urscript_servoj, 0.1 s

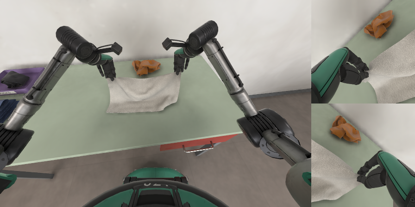R joints 54 23 -34 101 29 -93 30, 580 -108 973, 1 0 -100, 99 14 1, 1, tips 15 36 125, 21 51 126, 8 52 126, -12 47 122, -28 49 110. L joints 48 42 -31 115 37 -94 41, 535 207 969, -1 0 -100, -100 -5 1, 0, tips 15 -38 125, 22 -51 126, 6 -51 125, -13 -47 122, -28 -49 110. Torso joints 245. Base. Head 0 46. Camera 133 0 1289, 60 0 -80, 0 -100 0
servoj([0.9460, 0.4022, -0.5906, 1.7708, 0.5062, -1.6299, 0.5167]) # right
rq_move(253) # right
set_thumb([0.015, 0.036, 0.125]) # right
set_index([0.021, 0.051, 0.126]) # right
set_middle([0.008, 0.052, 0.126]) # right
set_ring([-0.012, 0.047, 0.122]) # right
set_little([-0.028, 0.049, 0.110]) # right
servoj([0.8403, 0.7407, -0.5351, 1.9999, 0.6438, -1.6465, 0.7124]) # left
rq_move(255) # left
set_thumb([0.015, -0.038, 0.125]) # left
set_index([0.022, -0.051, 0.126]) # left
set_middle([0.006, -0.051, 0.125]) # left
set_ring([-0.013, -0.047, 0.122]) # left
set_little([-0.028, -0.049, 0.110]) # left
set_torso([0.245])
set_base([0.000, 0.000, 0.0000])
set_head([0.0004, 0.7979])

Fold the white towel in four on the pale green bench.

servoj([0.9203, 0.4335, -0.5740, 1.8621, 0.4829, -1.6151, 0.5366]) # right
rq_move(255) # right
set_thumb([0.022, 0.082, 0.099]) # right
set_index([0.018, 0.024, 0.112]) # right
set_middle([0.005, 0.039, 0.119]) # right
set_little([-0.028, 0.049, 0.109]) # right
servoj([0.8192, 0.7724, -0.5160, 2.0837, 0.6105, -1.6373, 0.7441]) # left
set_thumb([0.021, -0.082, 0.098]) # left
set_index([0.018, -0.025, 0.112]) # left
set_middle([0.005, -0.039, 0.118]) # left
set_base([0.000, 0.000, 0.0004])
